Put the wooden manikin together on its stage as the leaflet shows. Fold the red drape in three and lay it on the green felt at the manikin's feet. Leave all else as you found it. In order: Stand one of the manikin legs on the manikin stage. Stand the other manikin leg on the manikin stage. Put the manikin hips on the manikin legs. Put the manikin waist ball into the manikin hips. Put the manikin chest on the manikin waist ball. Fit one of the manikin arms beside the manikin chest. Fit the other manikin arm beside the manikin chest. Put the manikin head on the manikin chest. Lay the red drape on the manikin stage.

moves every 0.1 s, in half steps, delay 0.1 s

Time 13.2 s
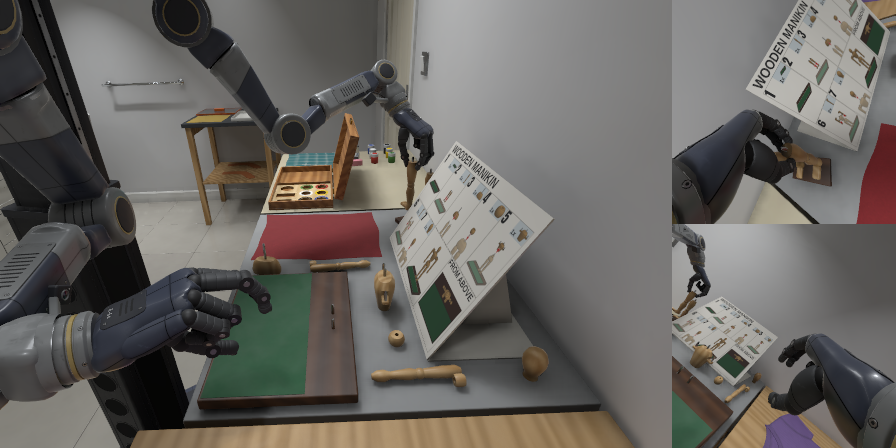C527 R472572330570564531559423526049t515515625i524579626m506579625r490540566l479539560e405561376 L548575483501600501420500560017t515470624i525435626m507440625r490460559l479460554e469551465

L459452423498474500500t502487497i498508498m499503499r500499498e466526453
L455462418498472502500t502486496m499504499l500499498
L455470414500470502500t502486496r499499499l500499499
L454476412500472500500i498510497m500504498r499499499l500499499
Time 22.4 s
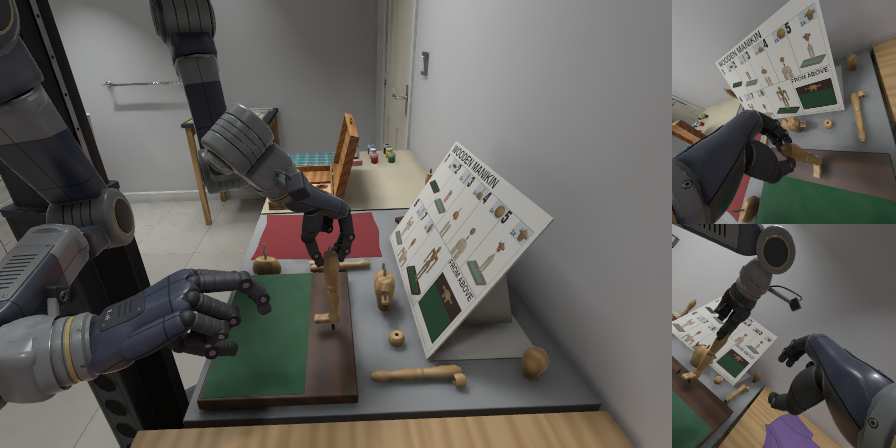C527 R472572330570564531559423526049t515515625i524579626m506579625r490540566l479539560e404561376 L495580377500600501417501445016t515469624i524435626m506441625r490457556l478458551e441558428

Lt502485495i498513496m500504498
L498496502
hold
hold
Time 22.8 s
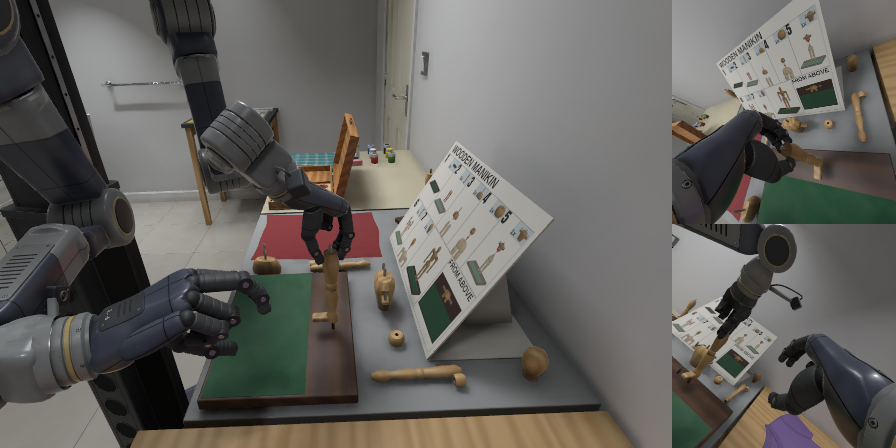C527 R472572330570564531559423526049t515515625i524579626m506579625r490540566l479539560e405561377 L495579377500600501417501445016t515469624i524435626m506441624r490457556l478458551e441558428

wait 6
L498500504
L499500506
L499500506
L499500506
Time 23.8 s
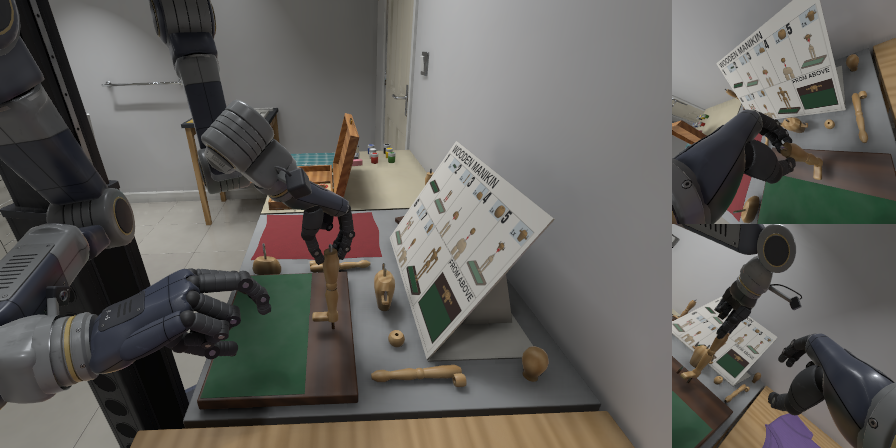C527 R472572330570564531559423526049t515515625i524579626m506579625r490540566l479539560e405561376 L495579378500600501417501445016t515469624i524435626m506441624r490457556l478458551e441558428

hold
hold
hold
L500502502
L500504504
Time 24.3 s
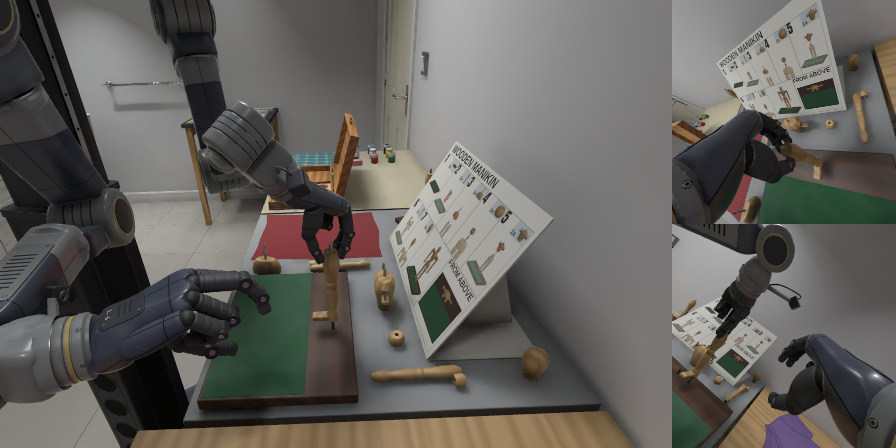C527 R472572330570564531559423526049t515515625i524579626m506579625r490540566l479539560e405561376 L495580378500600501417501445016t515469624i524435626m506441624r490457556l478458551e441559428

L498506504
L498508502
L498508502
L498506502
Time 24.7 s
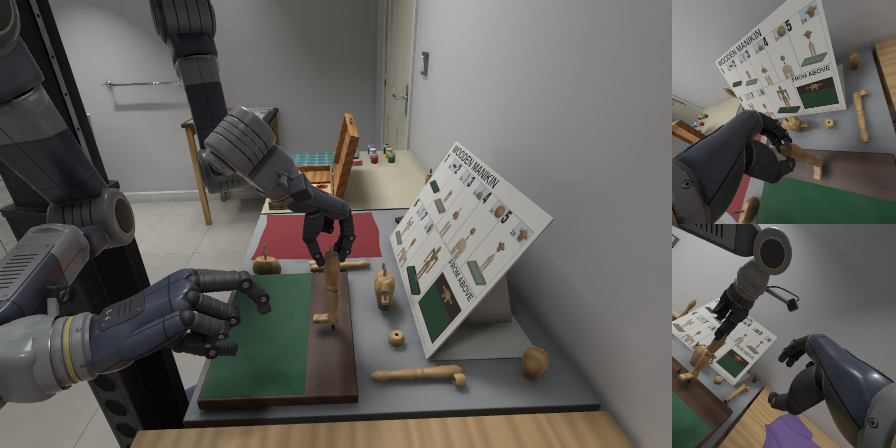C527 R472572330570564531559423526049t515515625i524579626m506579625r490540566l479539560e405561376 L495582379500600501417501445016t515469624i524435626m506441624r490457556l478458551e441559429

L498504502
hold
hold
hold
L498506500502500498500
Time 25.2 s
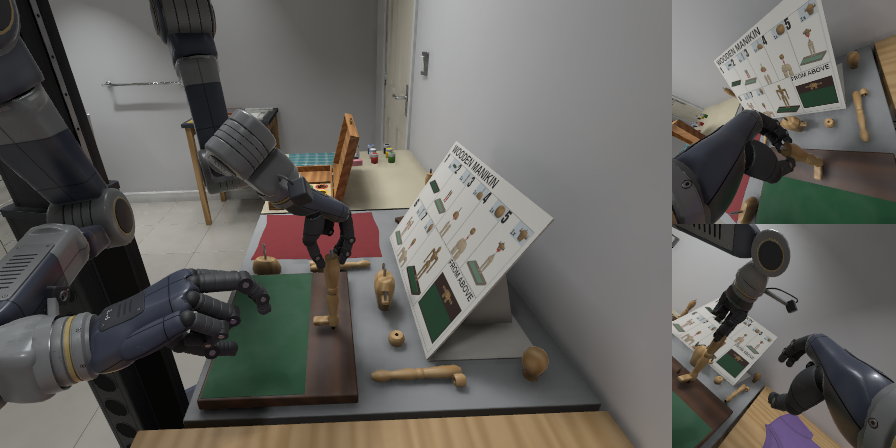C527 R472572330570564531559423526049t515515625i524579626m506579625r490540566l479539560e405561376 L495582379500600501417501445016t515469624i524435626m506441624r490457556l478458551e440559429

L496514498504500498500
L496518496
L496516496502500498500
hold
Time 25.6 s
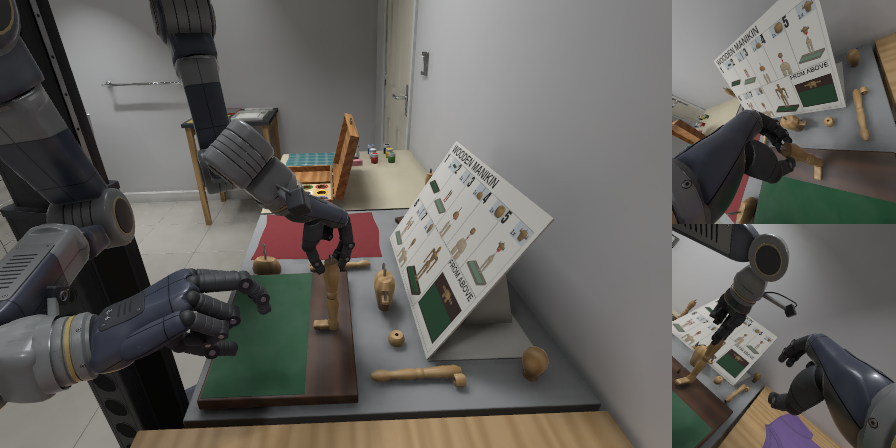C527 R472572330570564531559423526049t515515625i524579626m506579625r490540566l479539560e405561376 L495585378501600503417503445016t515469624i524435626m506441624r490457556l478458551e440559429

L498502502502500500500t502485496m500503500
Lt502483495i498515495m500504499
L498502502t502480493i498516494m500505498
Lt502484495i498512496
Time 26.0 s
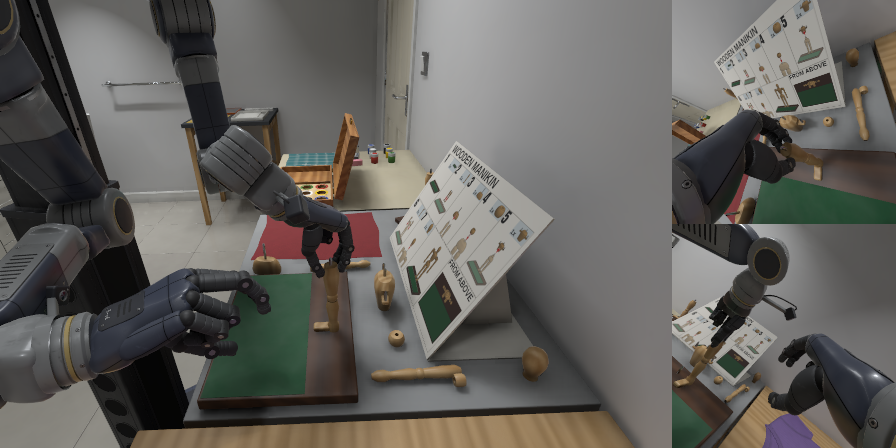C527 R472572330570564531559423526049t515515625i524579626m506579625r490540566l479539560e405561376 L495586378502600504417504445016t515469624i524435626m506441625r490457556l478458551e440559429

Lt501495499i499504499m500501500
Lt500501500i500499500m500499500
Lt500502500i500498500m500497500
Lt500503500i500497500m500496500
Lt500504500i499496500m500495500
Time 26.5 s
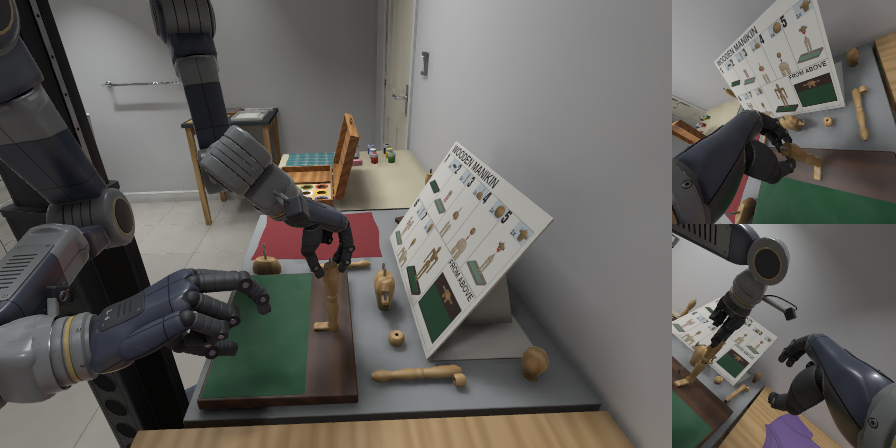C527 R472572330570564531559423526049t515515625i524579626m506579625r490540566l479539560e405561376 L495586378502600504417504445020t515471624i524433626m506439625r490457556l478458551e440559429

L498500502t500511500i499489500m500487501r500502504l501502503
Li500492500r500501503l500501503
Li500496500r500502507l501502505
Lm500496500r500500504l500501503
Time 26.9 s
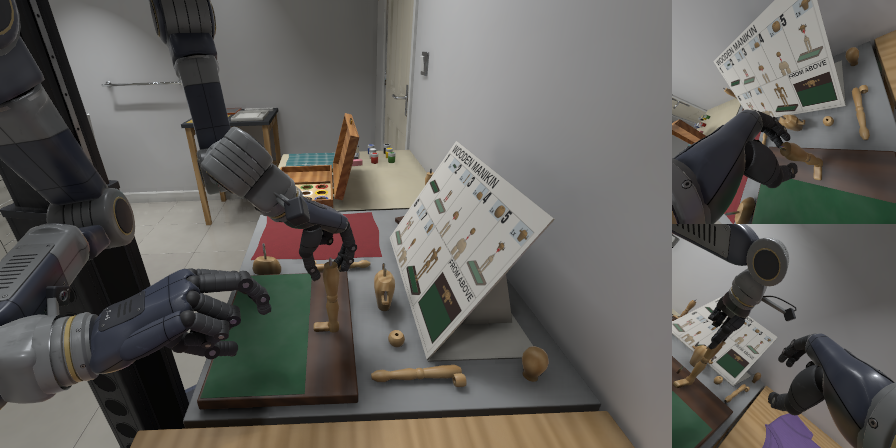C527 R472572330570564531559423526049t515515625i524579626m506579625r490540566l479539560e405561376 L494586378502600504417504445040t514481624i523424626m506427625r490458559l478459554e440559429

Lr500500504
Lr500500502l500500502
L498498502r500500502
L498488502r500500502
